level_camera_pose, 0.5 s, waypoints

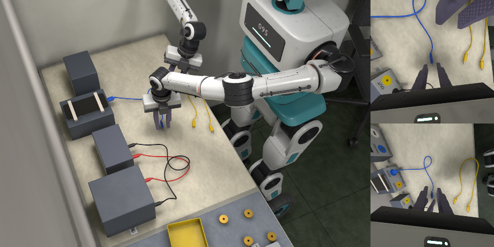R -33 1237 1053, -33 93 -18, 94 33 -3, 30. L -59 1312 936, 0 100 0, 98 0 20, 30. Base. Camera 1354, 2 81 58, 100 -2 0
R492809513467593482594533497030 L485828484500600500598500520030 B500500500

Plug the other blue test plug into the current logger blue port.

L485834484500600500598500522030
